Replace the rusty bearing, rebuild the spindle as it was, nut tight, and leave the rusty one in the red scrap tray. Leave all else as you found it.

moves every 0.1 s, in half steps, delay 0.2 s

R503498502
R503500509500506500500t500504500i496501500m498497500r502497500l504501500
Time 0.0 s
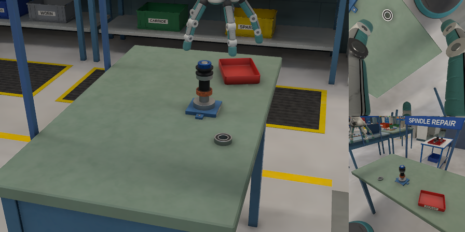C528 R521588522500600500462500408158t500410647i585472647m553573647r447573647l415472647e608476503

R501502523500516500500t500507500i493502500m496494500r504494500l507502500
R500506546500526500500t500510500i491503500m494492500r506492500l509503500
R498512574499532502500t500510500i490503500m494492500r506492500l510503500
R497520590499536502500t500509500i490503500m494492500r506492500l510503500
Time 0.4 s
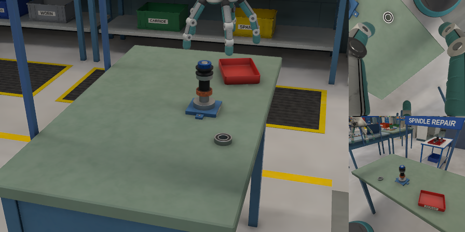C528 R521589526500600500454500411153t500416647i580474647m550568647r450568647l420474647e608477504

R495526596500538500500t500506500i490504500m494491500r506491500l510504500
R495530596502538501500t500505500i490504500m494491500r506491500l510504500
R495532596502538501500t500505500i490504500m494491500r506491500l510504500
R498532595502538501500t500506500i490503500m493491500r507491500l510503500
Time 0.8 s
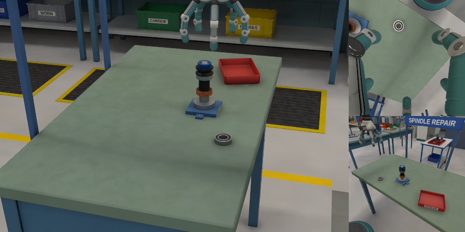C528 R519594545500600499431499427129t500426647i568478647m542558647r458558647l432478647e602479511

R496536594502536501500t500507500i489503500m493491500r507491500l511503500
R496540591500536500500t500508500i489503500m493491500r507491500l511503500
R496542591501538498500t500509500i489503500m493491500r507491500l511503500
R497544590503538499500t500509500i489504500m493491500r507491500l511504500
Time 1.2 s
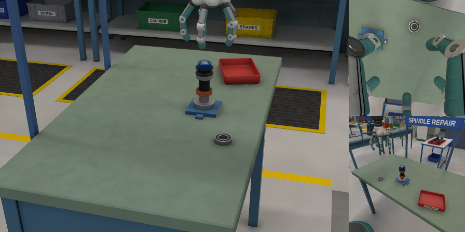C528 R518603566500600499413499450106t500434647i556482647m534547647r466547647l444482647e594485521

R497546587502536501500t500509500i489504500m493491500r507491500l511504500
R497548587502536501500t500509500i495502500m497495500r503495500l505502500
R496552584502538501500t500510500i495502500m497495500r503495500l505502500
R497550573502538501500t500510500i496501500m498496500r502496500l504501500
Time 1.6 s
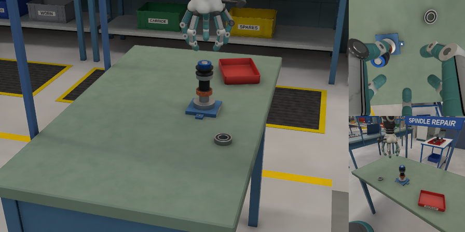C528 R517613586500600499403500477082t500445647i543486647m527537647r473537647l457486647e586495533

R498544559502538501500t500504499i498500499m499499499r501499499l502500499
R499534540502534501500t500512496i482506494m489485494r511485494l518506494
R500522522502526501500t500502500i499500500m499499500r501499500l501500500
R500510510502530501500t500501500i499501500m499499500r501499500l501501500
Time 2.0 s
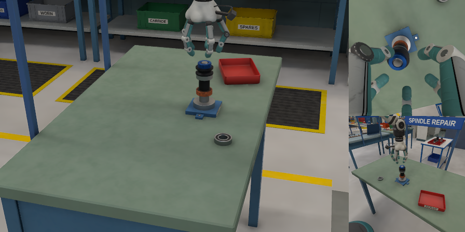C528 R516624602500600500400500506069t500455647i539487647m524533647r476533647l461487647e581506544

R502504504502544501500t500499501i507498502m504506502r496506502l493498502
R503500499500562500500t500501501
R502498497500582500500
R501498498500594500500
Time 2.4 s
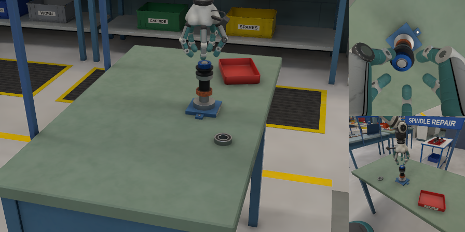C528 R515627604500600500407500536063t500458646i536488646m522531646r478531646l464488646e580510546

R503496499500596500500
R503498499500596500500
R503498499502598501500
R501498498500598500500
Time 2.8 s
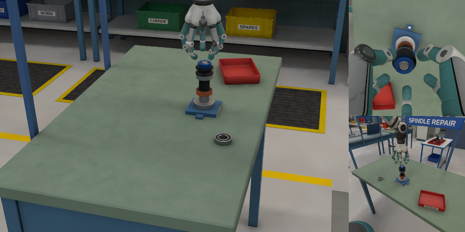C528 R515626604500600500453500588064t500459647i538488646m523532646r477532646l462488646e580510546

R501496498500596500500
R503498499500596500500
R503498499502598501500
R503498499502598501500
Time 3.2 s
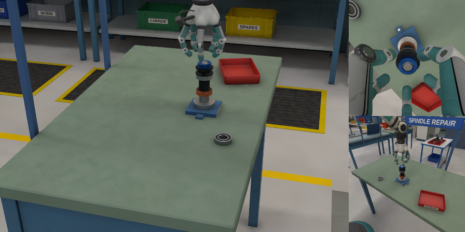C528 R515626604501600500525500597064t500459647i538488646m523532646r477532646l462488646e580510546

R501498498500596500500
R501498498499584502500
R503498499500568500500
R503498499500542500500
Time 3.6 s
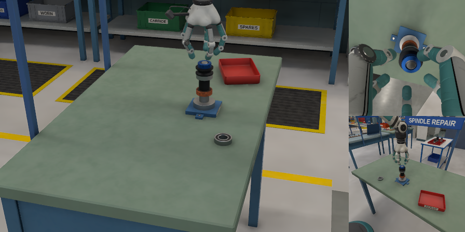C528 R515627604501600500584500555064t500459647i538488646m523532646r477532646l462488646e580510546

R501498498500516500500
hold
hold
hold
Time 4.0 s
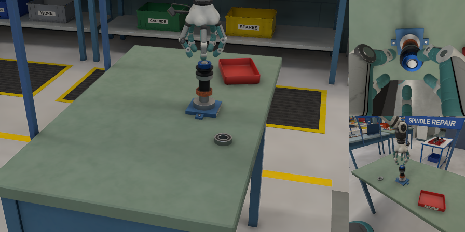C528 R515626604501600500595500531064t500459647i538488646m523532646r477532646l462488646e580510546

hold
R503498499
hold
R504496498
hold
R503498499
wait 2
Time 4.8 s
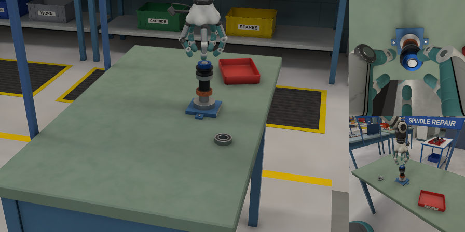C528 R516626604501600500595500531064t500459647i538488646m523532646r477532646l462488646e580509546

R502498497 B501499500
R504498493 B502498500
R507498490 B503497500
R508498488 B504496500
R507498486 B506494500
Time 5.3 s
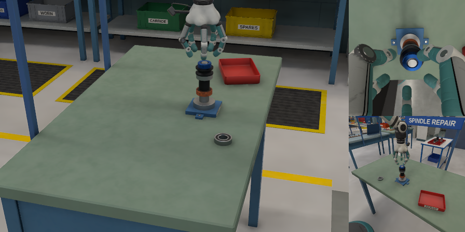C528 R516626604501600500595500531064t500459647i538488646m523532646r477532646l462488646e580509546

R510498482 B507493500
R511498481 B508492500
R511498476 B508491500
R511498473 B509490500
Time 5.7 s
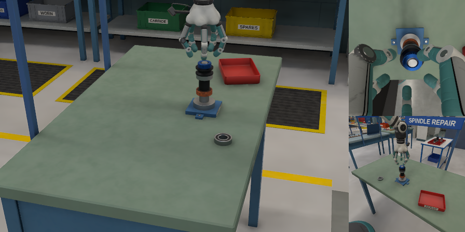C528 R516626604501600500595500531064t500459647i538488646m523532646r477532646l462488646e579507548

R514498473 B510490500
R515498471 B511490500
R513498470 B511489500
R513498470 B511489500
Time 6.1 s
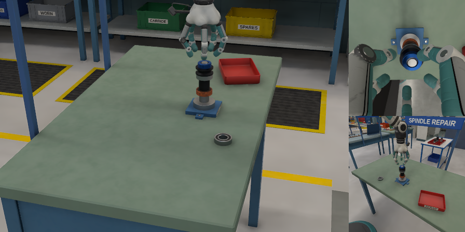C528 R516626604501600500595500531064t500459647i538488646m523532646r477532646l462488646e579503551

R515498471 B511489500
R516498470 B511489500
R515498471 B511489500
R514498473 B510489500
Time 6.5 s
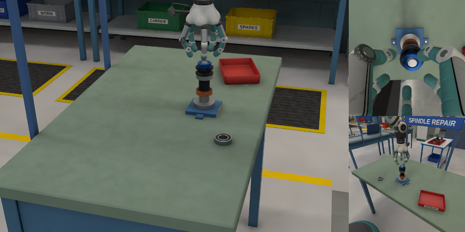C528 R516626604500600500595500531064t500459647i538488646m523532646r477532646l462488646e578500554

R512500475 B510489500
R512498475 B509490500
R511498476 B508492500
R510498478 B507493500
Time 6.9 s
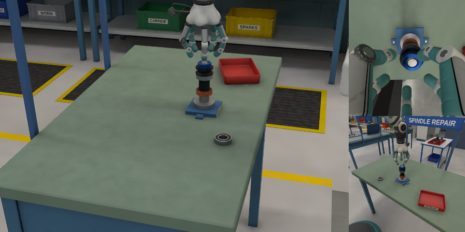C528 R516626604501600500595499532064t500459647i538488646m523532646r477532646l462488646e577497557

R508498481 B507493500
R507498486 B506494500
R507498490 B505495500
R506498492 B503497500
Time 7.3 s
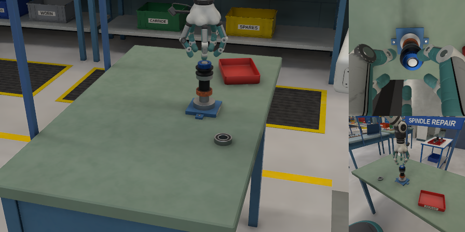C528 R516626604501600500595500532064t500459647i538488646m523532646r477532646l462488646e576494559

R504498493 B502498500
hold
hold
hold
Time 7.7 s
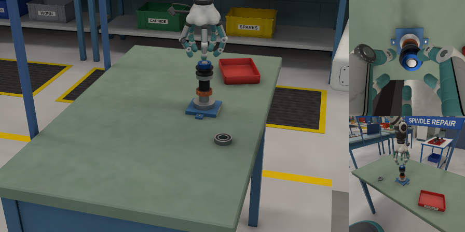C528 R516626604501600500595500531064t500459647i538488646m523532646r477532646l462488646e576494560

R505506506500508500500
R510514514500518500500
R510522514500526500500
R507530507500532500500t500503499i499500500m500499500r500499500l501500500
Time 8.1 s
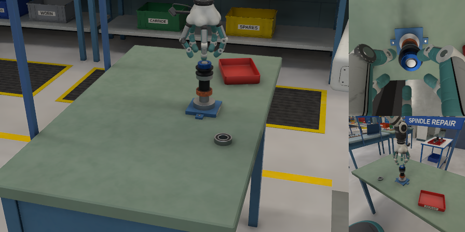C528 R516627605501600500596499527064t500459647i538488646m523532646r477532646l462488646e576494561

R503528502502534501500t500506499i496501500m498496500r502497500l504501500
R503522499502534501500t500509500i493502501m496494501r505494501l507502501
R503518499501528503500t500511500i490503500m494492500r506492500l510503500
R503512499501522503500t500511500i489504500m493491500r507491500l511504500
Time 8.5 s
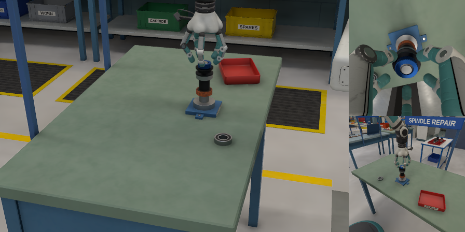C528 R517633606501600500600499506061t500462646i537488646m523531646r477531646l463488646e574497564

R503506499500512500500t500503499i494502498m496495498r503495498l506502498
Rt500515493i478507489m486481489r514481489l522507489
Rt500528483i464511474m478469474r522469474l536511474
Rt500536474i455514460m473463461r527462461l544514460
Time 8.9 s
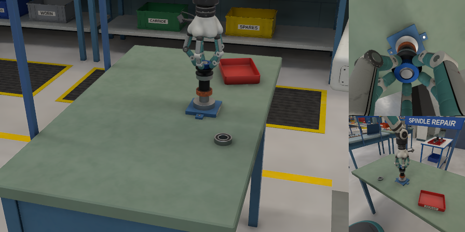C528 R517636606500600500599500489039t500472646i526492646m516522646r484522646l474492646e573498564

Rl543515461
R503496499500492500500i457513461
R503496499500484500500i457512462l542515462
R503496499500476500500
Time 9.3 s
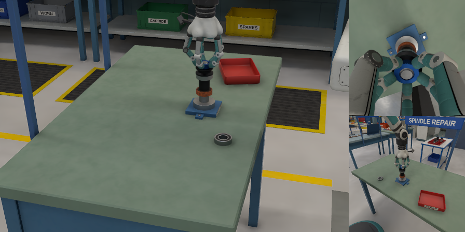C528 R517636606500600500599500490033t500475645i524493644m514520644r486520644l476492644e572498565

R503496499500468500500
R502496497500458500500i457509463m478462463r528465462l542519462
R502496497500450500500i457506463r530466462l541522462
R504496498500446500500m481461463r531467462l540524462
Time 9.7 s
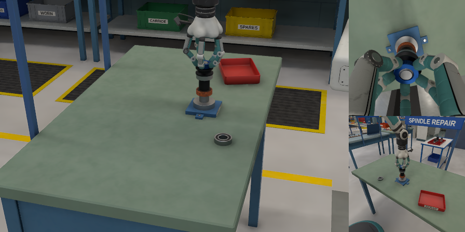C528 R517637607500600500600500507033t500475645i524497644m510521644r483518644l477489644e572499565

R504496498500448500500i456504464m481460463
R504496498500468500500
R503496499500488500500
Ri455509462m475463462l541517463
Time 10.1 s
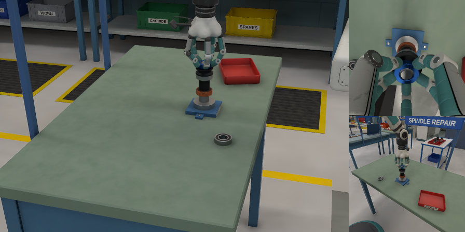C528 R517636606500600500589500545033t500475645i524494644m514520644r486520644l476492644e572499565

Ri455510461r523463463l541515463
R502496501500496500500t500532478i457510464m474466465r521464467l539514467
R502496501500476500500t500527483i462508473m477470473r518469475l533512475
R502496501500450500500t500523487i467506479m481475479r514474481l528511481
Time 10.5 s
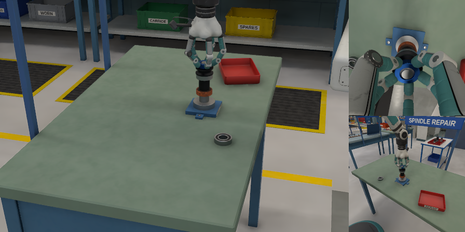C528 R517636606500600500588500548033t500475645i525492645m517518644r489521644l477494644e572498565

R502496501500426500500t500520489i471504482m483477483r513477484l524511484
R500496500500408500500t500517491i474503485m486480486r511480487l521510487
R500496500500400500500t500516492i475503487m487482488r510481489l519509489
R501498498500400500500t500515493i477502488m488483489r508483490l518508490
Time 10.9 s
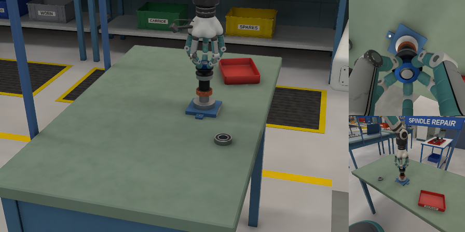C528 R517636606500600500566500575034t500474645i525492645m516519645r487521644l477493645e573498565

R501498498500400500500i478502489l517508491
R501498498498400499500t500514493i479502489m489484490r508484491l516508491
R501498498501400498500m489485490
R502498497500400500500
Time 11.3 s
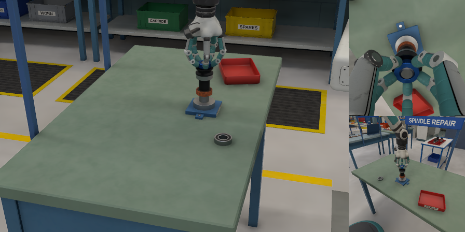C528 R517636607500600500486500599035t500474645i525492645m516519645r486521645l476492645e573498565

R504498498500400500500i479501490r508485492l516508491
R504498498500400500500i480501490
R504498498500398500500
R504498498500398500500r508484491
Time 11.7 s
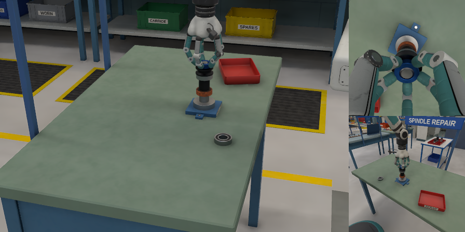C528 R517636606500600500421500561035t500474645i525492645m515520645r486521645l476492645e572498565

R504498498500400500500
R504498498500400500500
R504498498500400500500
R504498498500400500500
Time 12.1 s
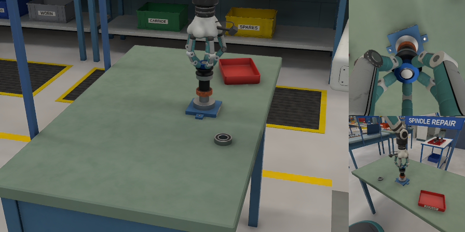C528 R517636606500600500401500489035t500474645i525492645m515520645r486521645l476492645e572498565

R504500501500400500500
R504500501500400500500
R504498501500400500500
R504500501500400500500
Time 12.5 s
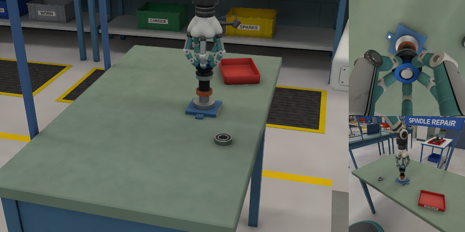C528 R517636606500600500437500423035t500474645i525492645m515520645r486521645l476492645e572498565

R504500501500400500500
R504500501500400500500
R503500499500402500500t500511495i484502493m492488493r506487493l513506493
R502500501500416500500t500504498i494500498m497495498r502495498l505502498
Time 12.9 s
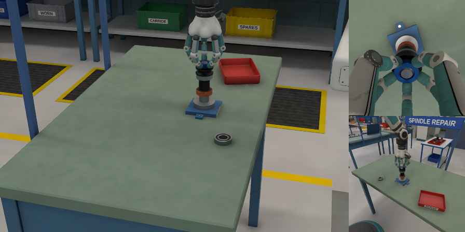C528 R517636606500600500508500400035t500474645i525492645m515520645r486521645l476492645e572498564

R502500501500434500500t500499500i500499500m500501500r500501500l500501500
R502500501500464500500i500499500l499500500
R502500501500494500500t500499500i500499500m501500500r500501500
R503500499500524500500t500499500i500499500m501500500l499500500
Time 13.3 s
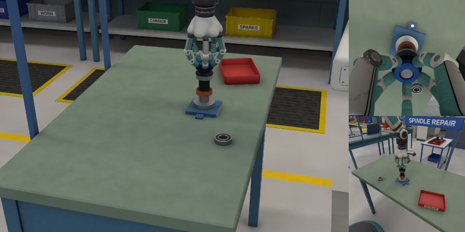C528 R517636606500600500559500419037t500473645i526492645m515521645r485521645l475491645e572498564

R503500499502548501500t500497500i502499500m502501500r499502500l498500500
R502498501502574501500t500497500i503499500r498502500l497499500
R502498501500594500500i502499500
R503498499500600500500t500499500r499500500l499500500
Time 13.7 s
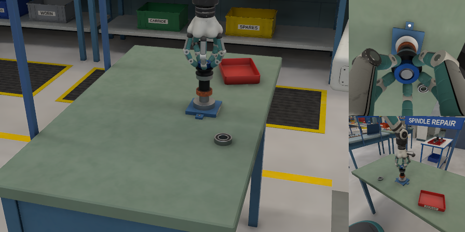C528 R517636606500600500547500412041t500471646i527491646m517522645r485523646l473491646e572498564

R503498499500602500500i501500500m501502500r499501500l499500500
R503498499499604502500t500499501m501503501r498502501l498500501
R503498499499604502500t500498501i502499501m501503501
R503498499500604500500r498502501l498499501
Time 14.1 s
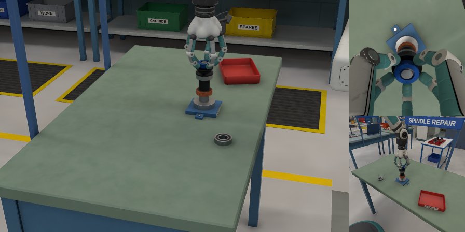C528 R517636606500600500464500407045t500469646i529490646m518524645r483525646l471490646e572498564

R503498499500604500500m501502500
R500498500500602500500i501500500m501501500
R502498501500602500500l499500500
R503500499500604500500
